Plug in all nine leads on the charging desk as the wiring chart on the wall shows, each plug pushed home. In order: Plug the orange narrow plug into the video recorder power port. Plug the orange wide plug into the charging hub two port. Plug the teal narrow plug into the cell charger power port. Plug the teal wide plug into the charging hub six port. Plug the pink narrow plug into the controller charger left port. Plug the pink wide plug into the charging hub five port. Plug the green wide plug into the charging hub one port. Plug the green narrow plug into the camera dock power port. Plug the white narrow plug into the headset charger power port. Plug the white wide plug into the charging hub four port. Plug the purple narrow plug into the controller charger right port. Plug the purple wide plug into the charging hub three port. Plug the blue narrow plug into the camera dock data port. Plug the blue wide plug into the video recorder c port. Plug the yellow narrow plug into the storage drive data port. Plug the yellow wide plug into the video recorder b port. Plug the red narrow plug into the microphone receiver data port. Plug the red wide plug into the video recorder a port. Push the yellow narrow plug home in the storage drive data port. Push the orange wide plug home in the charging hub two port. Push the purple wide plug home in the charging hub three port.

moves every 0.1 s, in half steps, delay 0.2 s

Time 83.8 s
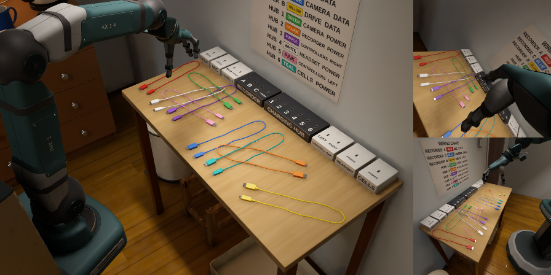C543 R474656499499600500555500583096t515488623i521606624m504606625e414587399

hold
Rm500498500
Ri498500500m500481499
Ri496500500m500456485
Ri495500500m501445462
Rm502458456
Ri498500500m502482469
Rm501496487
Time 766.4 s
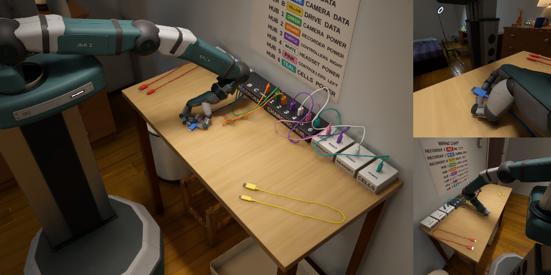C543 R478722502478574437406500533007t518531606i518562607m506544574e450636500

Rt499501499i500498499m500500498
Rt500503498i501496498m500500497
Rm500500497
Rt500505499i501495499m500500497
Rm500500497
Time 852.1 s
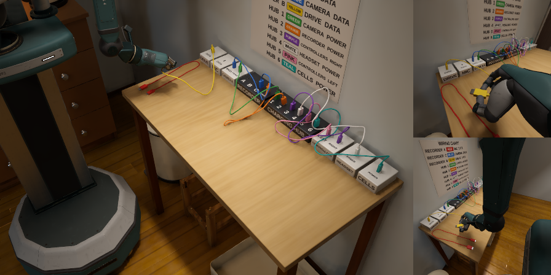C543 R452701568522577560594500465004t517533607i519559608m506545562e408574543

hold
hold
hold
R533502470498506502500
R568504439493514503500
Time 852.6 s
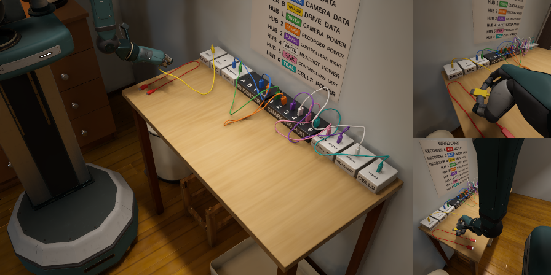C543 R450701570522577560594500465004t517533607i519559608m506545562e407574545

R583504425493516503500
R583504425493514503500
R583504423491514502500
R584504419491512504500
R584504421491510504500
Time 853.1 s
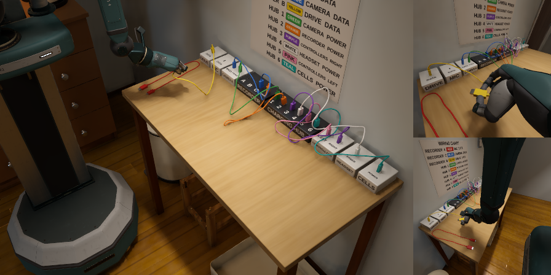C543 R469702555527580553589500455004t517533607i519559608m506545562e411576533

R585500426489506504500
R580496439481494504500
R571492455473484505500
R559488471471476504500
R548486483471474504500
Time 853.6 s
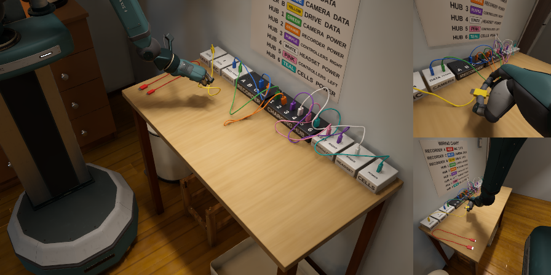C543 R491703537524588541588497453004t517533607i519559608m506545562e414579524

R541486490473474503500
R538486496473472503500
R535488499473472503500
R533488501475472503500
R533486501475472503500
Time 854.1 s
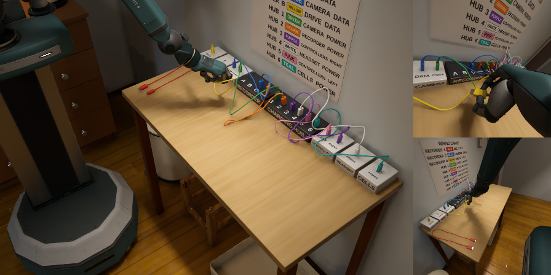C543 R503700534514597521597491477004t517533607i519559608m506545562e415581523

R532486503475470503500
R532488505475470503500
R532490505475470503500t501509496
R534488505475470501500t501506497i501493497
R533488507475470501500t501505498i501495498
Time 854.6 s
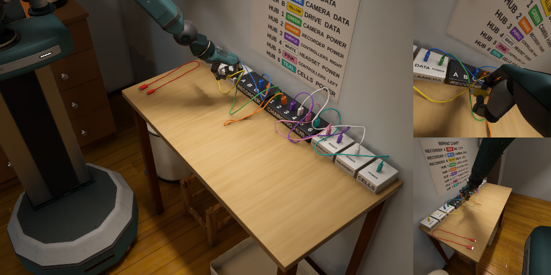C543 R511697534508600500599492506004t517533607i519559608m506545562e417585524

R535490509478470499500t501506497i501494497
R536492514478470499500t501507497i501492496
R537494518478470497500t501508496
R538494522477470495500t501509496i501491495
R543498529477468491500t501510495i501490494
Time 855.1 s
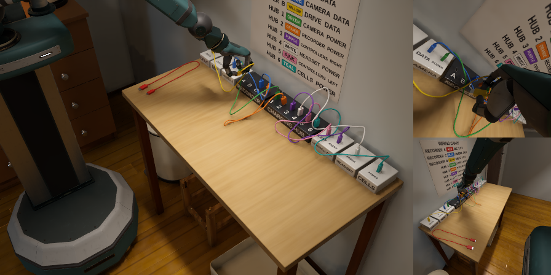C543 R521694535510598480594497535004t518532607i519559609m506545562e419592526

R546508536480470490500i502489494
R543532538484476490500
R540554533487482493500
R528556522493490494500
R514546513499496496500
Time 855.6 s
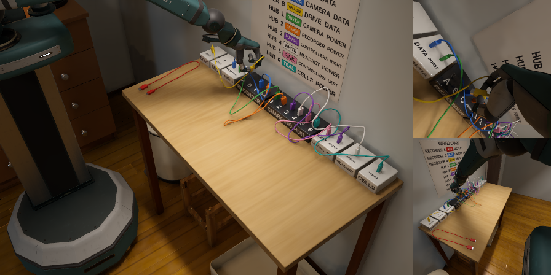C543 R533698543523592467581500558004t518532607i519559609m506545562e422610531

R503526505t501509496i501491495
R500510502t501508496
Rt500505498i500494497m500501500
hold
hold
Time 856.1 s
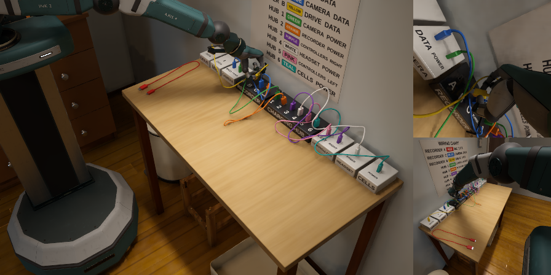C543 R536706546526591466579500561004t518532607i519559609m506545562e422619531

hold
hold
R500500502
hold
hold
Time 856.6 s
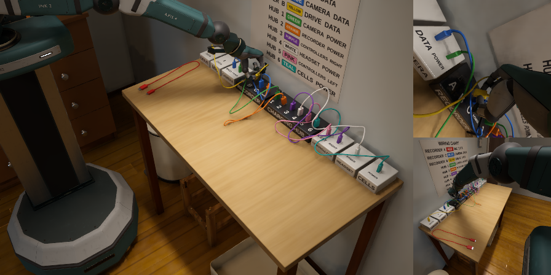C543 R536706546526591467579499561005t517532607i518559609m506545562e422619532

hold
R501502496506506501500
R503508495512514500500t501504498i501495498m500499501
R503510495515516499500m500499502
R503508496513514499500
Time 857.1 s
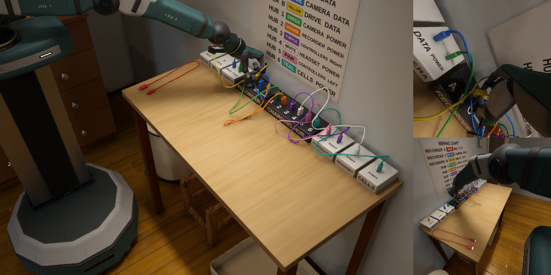C543 R536707545524592469582497557005t517532607i518559609m506545562e422621531

R500508498508510500500t500504498
R500510500m500500501
R498510502
R495508503m500500501
hold
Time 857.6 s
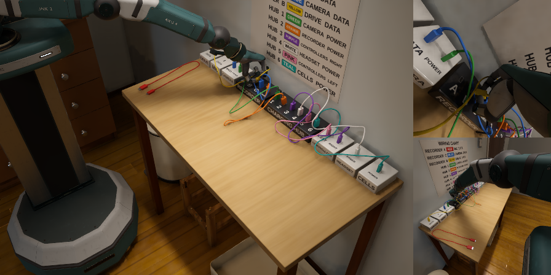C543 R536710545522594474586494550005t517532607i518559609m506544565e422623531

R495504503500498500500t501505498i501494497
R495504505m500500499
R495504505t501506497i501493496
R493506507t501507497m500500498
R492506509i501492496
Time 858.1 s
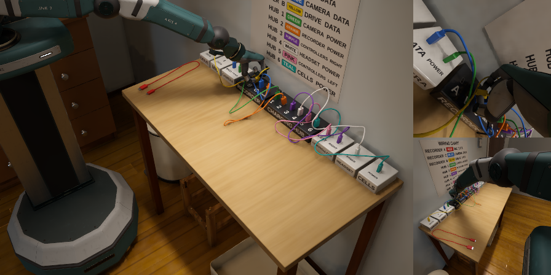C543 R536709546523594474586493551005t517532607i518560609m506544564e422622531

R492506509500498500500
R492508509
R490508508
R490508508500498502500
R493508507
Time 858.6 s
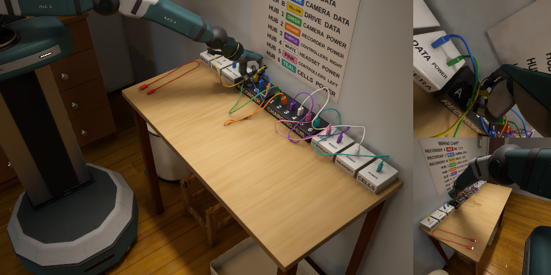C543 R534710548524594474585492551005t516532607i518560609m506545562e422619532

R495508503
hold
hold
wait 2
R497508504t502509496i502490495m500500501
Rt503512494i503488493
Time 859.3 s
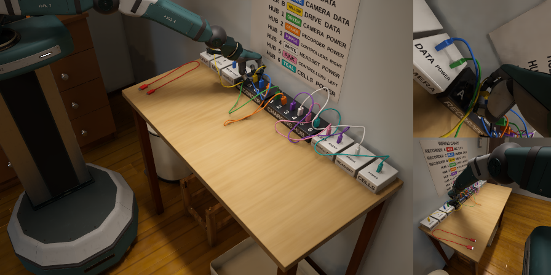C543 R534710549524594474585493552005t516532607i518560609m506545562e422619532

R495510503
R496514501i502488493
R496518501
R496520501
R496522499
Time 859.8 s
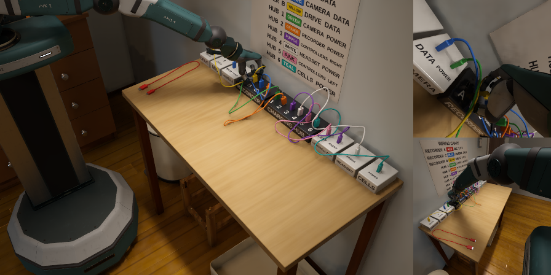C543 R534710549524594474585493552005t515532607i519560609m506545562e422620532

R496524499
R495526497
R495526497
R495528497
R495530497
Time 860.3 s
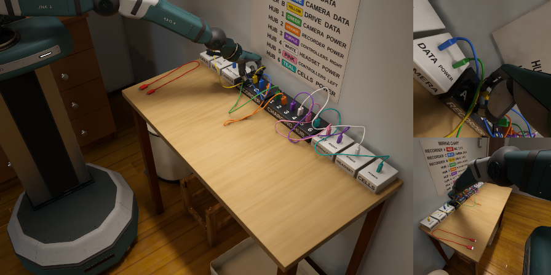C543 R534711549524594474585492552005t515532607i518560609m506545561e422621532

hold
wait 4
R496516499
R498502500
R500500500
hold
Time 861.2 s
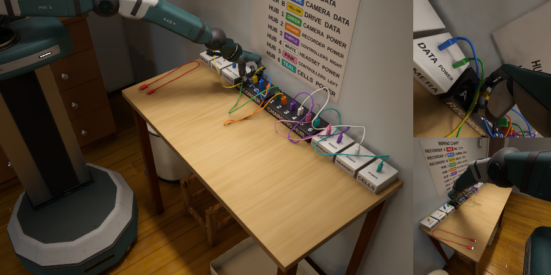C543 R534711549524594474585493552005t515532607i518560608m506546561e422621532

hold
R498498502
R495496503t502508496i501493495m500500502
R494492509500498500500t502500500i500502498m500499504
R491486514t501494500i499508498m500499510
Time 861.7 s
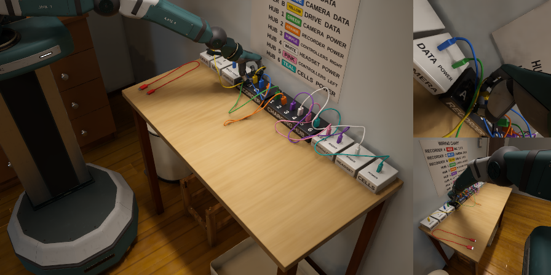C543 R534711549523594474585493552005t516532607i518560609m506545562e422620533

R489472514500498500500t501493500i499510499m500499507
R492460511500498500500t500492501i499508501m500500507
R494446507t500496500m500500504
R497440505t500499499
R497458504t500500499
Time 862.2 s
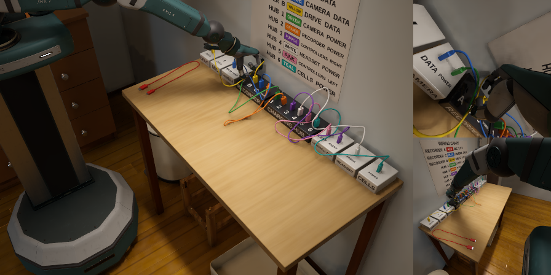C543 R531705552524594475584493554016t517525607i517569607m506544572e422609534

hold
hold
hold
hold
hold
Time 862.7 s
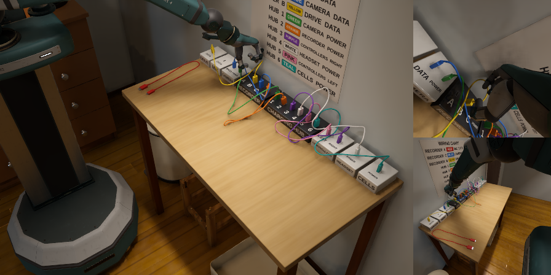C543 R531698553524594475584493554017t517525606i517569608m506544574e421605534

R489486492490492508500t500501500i500499500
R479474485482484519500t500504499i500496499m500500499
R471472482479480522500t500503500i500497500m500500501
R470480479479480522500t500504499i501496499m500500499
R468486477481478525500t500500501i500499500m500500501
R466492477481478525500t500501499i501497499m500500499
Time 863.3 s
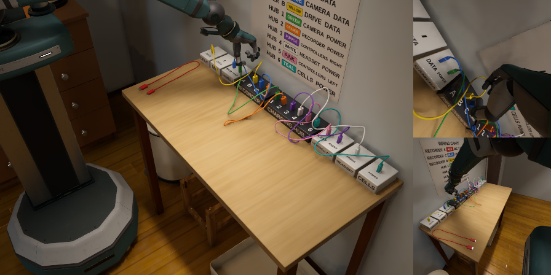C543 R526693550516592465577511563012t517528606i517567608m506543574e420600533

R464496476483478525500t500498500i500500501m500500501
R462502476485478525500t500499500
R462506476485476525500
R462506478486476526500
R461504482489476524500
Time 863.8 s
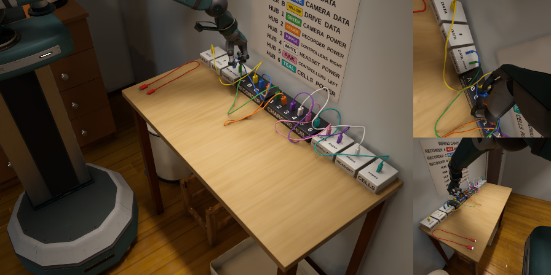C543 R516692543505588452557537573012t517528606i518565608m506543574e420599532

R461506484489476524500
R460506488491474525500
R459506491493474525500
R458506495493474525500
R458508497495472525500
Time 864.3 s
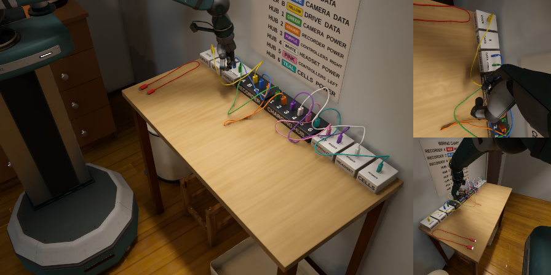C543 R506693538498583444529554579012t517527606i518565608m506543574e421600532

R457508501495472525500
R458506504497474524500
R458504504497474524500
R458506504499472524500
R458506506499472526500
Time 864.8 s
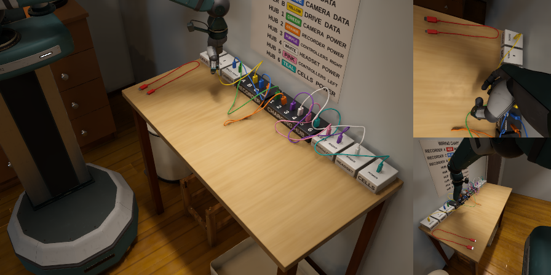C543 R494695538495579439495561579012t517527606i518565608m506543574e421603534

R456506505501472527500
R456506503501474525500
R456506503503474525500
R458506504503474525500
R458506506503474525500
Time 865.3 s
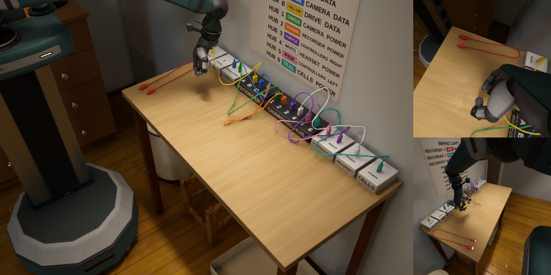C543 R483696539494578438461556574012t517527606i518565608m506543574e421605536

R456506503505474526500
R456506503505474527500
R456506503506476528500
R458506504507476526500
R456506503509476526500
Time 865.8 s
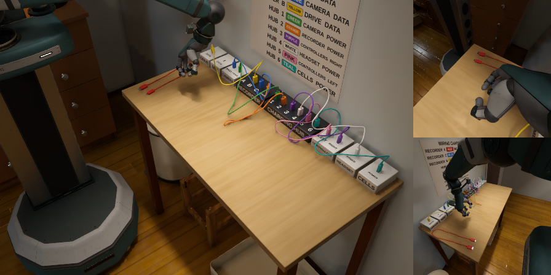C543 R471698540490579439433540562012t517527606i518565608m506543574e421608538

R456506503508476528500
R458506504508478528500
R458506504509478526500
R456506503511478527500
R458506504511480527500
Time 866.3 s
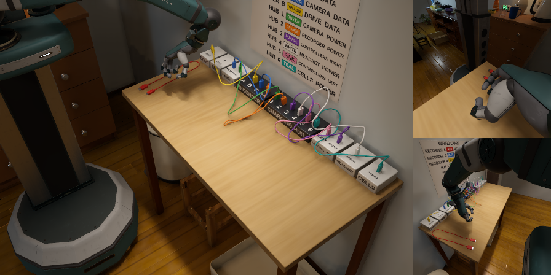C543 R460700542483580443414516548012t517527606i518565608m506543574e420611541

R475504501507488518500
hold
hold
hold
B499500500
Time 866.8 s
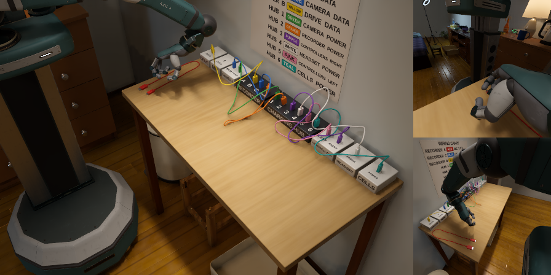C543 R453701542478581446407500538012t517527606i518565608m506543574e420613542

B490500500
B476500500
B465500501
R495498505 B465500501
B476500501
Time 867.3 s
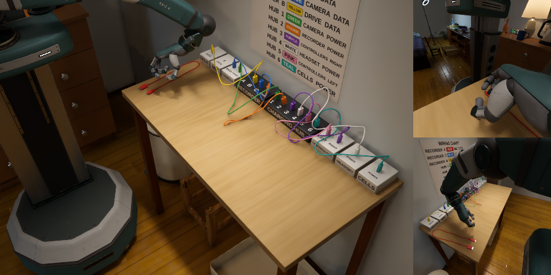C543 R450701547477581446408500538012t517527606i518565608m506543574e415613549

hold
hold
hold
hold
hold
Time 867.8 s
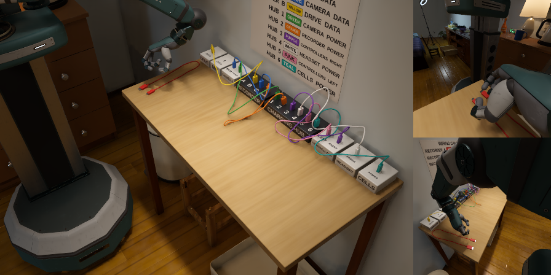C543 R445701555478581446407500538012t517527606i518565608m506543574e412612555

hold
R496540497
R491576496
R491578496
R495556497
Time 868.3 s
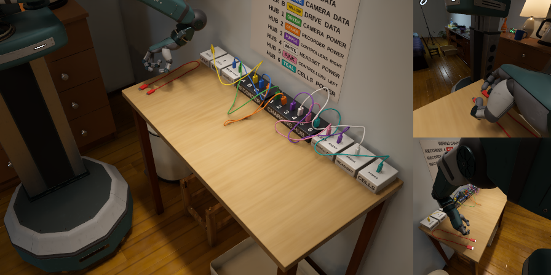C543 R444706554477581446407500538012t517527606i518565608m506543574e412619554

R495530497500500498500
hold
R500500500
hold
R498502500
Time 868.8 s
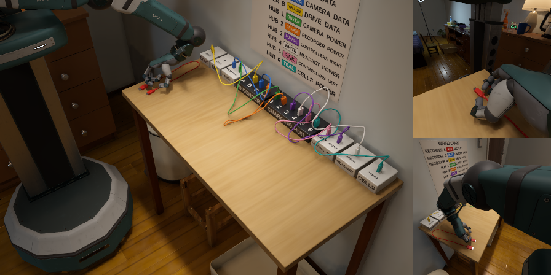C543 R443717554478581446408500538012t517527606i518565608m506543574e412625554

R486512499496502501500
R474522499491504504500
R480526500
R490522500498502502500
R496518497
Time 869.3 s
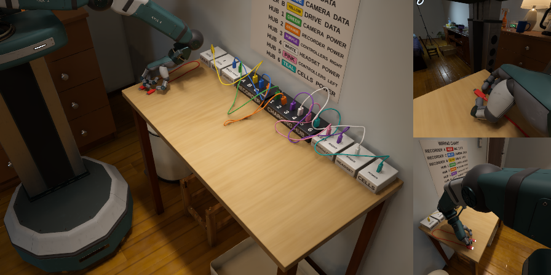C543 R439720554475578443408500540012t517527606i518565608m506543574e411628555

R500514498
Ri499501499
R495514505
hold
R494510511496500497500
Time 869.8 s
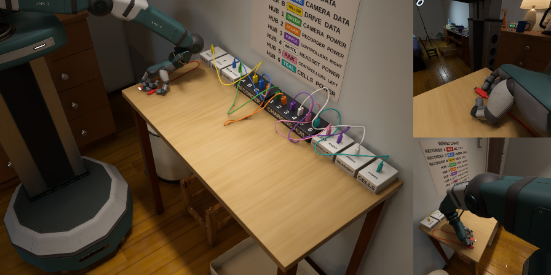C543 R440722552474579444408499540012t517527606i517566607m506543574e411631554

hold
Rm501502501
Rm501502502
Rt500505500i500496500m500502502
R493510513m500501502
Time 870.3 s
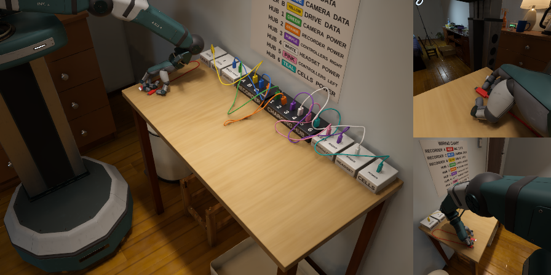C543 R440722552474579444409499540012t517527606i517566607m506543573e411631553

Ri500496500m500501501
Ri500495500
Rt500501500
Rt500501500i500495500
Rt500503500i500498500
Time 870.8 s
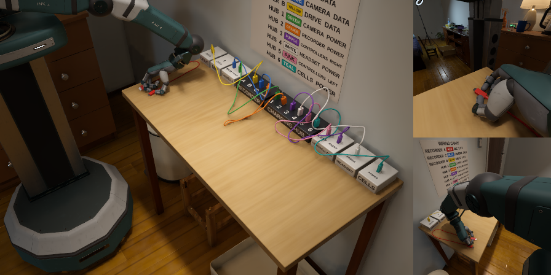C543 R440722552474579444409499540004t517532606i518561608m506542572e411631553

Rt500500499i500499499
Rt501502498i501497498m500502500
Rt501503498i501495497m501501498
Rm501500497
Rt500505499i500495499m501500497
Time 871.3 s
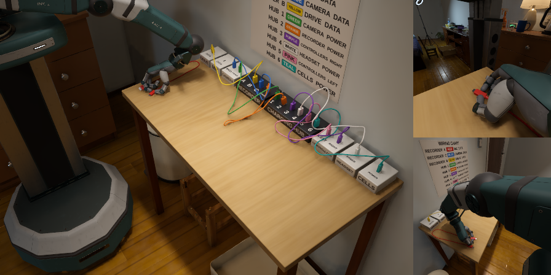C543 R440722552474579444409499540002t518534605i519558607m506543571e411631553

R496504509m500500497
Ri501496499m500500497
Rm500500497
Rm500500497
R496504499498502502500
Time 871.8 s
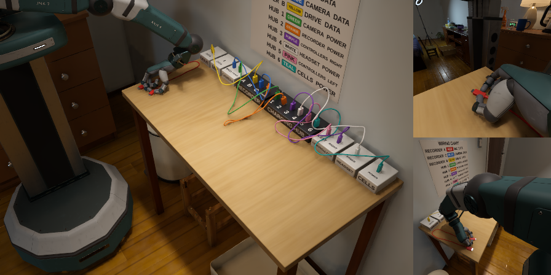C543 R439723553475578443409500540002t519533606i519557607m507543566e411631554

R490504488493506503500
R483504474491512504500m500501499
R480504467489514506500
R480506467489514506500
R482506468489514506500m500501499
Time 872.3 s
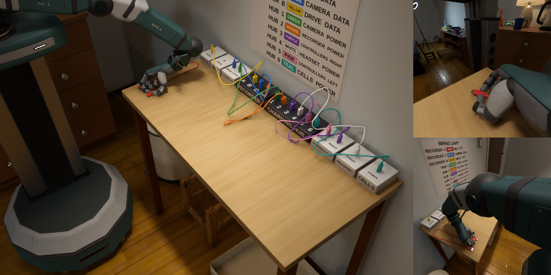C543 R436723549469574441412500547002t518534606i519558607m507543564e411631552

R484504470488514508500
R488506479483514511500
R494506491481512512500
R496504499488506508500
R496506501t500505498i500494497
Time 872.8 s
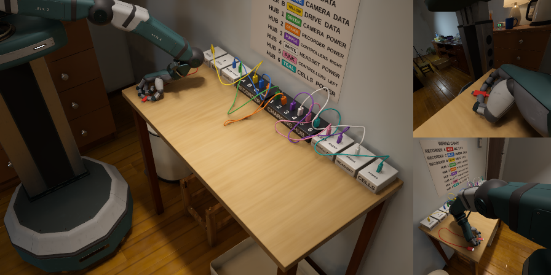C543 R433722542456563436418500557002t518534606i519558608m507545563e411639547

hold
hold
Rt501507497i502492496
Rt502512494i503487493m500500501
R496500501t502516492i503484490
R496492501496502499500i502484490m500501500
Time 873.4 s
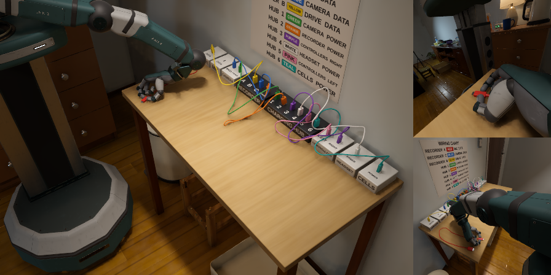C543 R433722542455562436418500558002t518534606i519558608m507544563e410641547

R498486502488508489500t501517491i501483489
R500482502482514480500t501513494i501486492m500501499
R500482500479516475500t501510495i501489493
R502482498479518475500t502512494i502487492
R502482498481520476500t502514493i502486491
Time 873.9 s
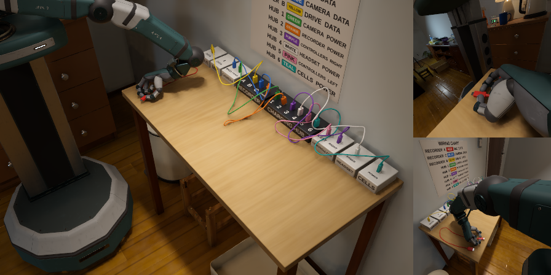C543 R433719542456560433423513562002t517535606i519558609m506545563e413627548

R501484496481522476500t503515492i504485490
R501484496481522476500t502514493i503486491
R503484496483522476500t502513493i502487491
R505484497485524476500t502511494i503488492
R505486497485524476500t501509495i502490493
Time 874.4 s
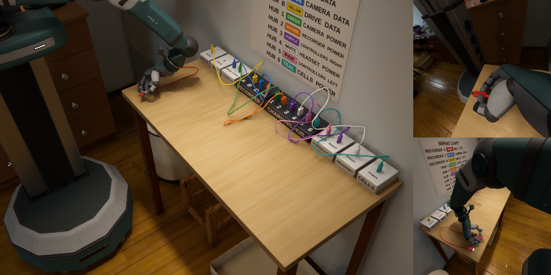C543 R433715542456557431443541571002t517534607i518558609m506545563e414611547

R505488497485526476500t501508496i501491494
R507488497486526477500
R507488497486526477500i501492495
R508490500488526477500
R509490498488528477500
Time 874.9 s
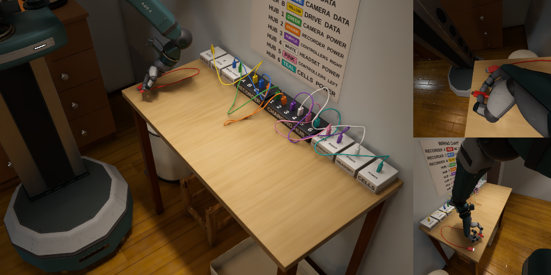C543 R434711542453557433471562573002t517534606i519558608m506545563e412598545

R511490498488530477500
R511490498490530478500
R511492498492528480500
R511492498492530480500
R511492498492530478500
